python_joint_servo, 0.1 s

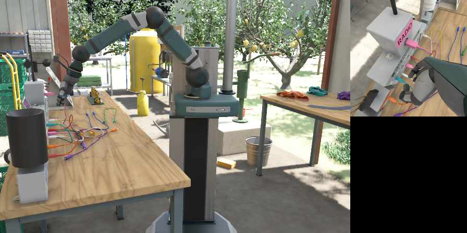R joints 75 33 89 35 97, 257 -613 192, 68 -21 -71, -73 -35 -59, 12, tips 17 28 106, 17 66 108, 7 43 74. Torso joints 657. Base. Camera 1569 -142 482, -97 2 -25, 2 100 1
arm.servo_j([1.309, 0.567, 1.560, 0.612, 1.691])
arm.gripper.move(0.012)
arm.move_thumb(0.017, 0.028, 0.106)
arm.move_index(0.017, 0.066, 0.108)
arm.move_middle(0.007, 0.043, 0.074)
torso.move(0.657)
base.move(0.000, 0.000, 0.000)

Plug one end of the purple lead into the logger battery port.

arm.servo_j([1.301, 0.533, 1.597, 0.592, 1.539])
arm.move_middle(0.007, 0.043, 0.073)
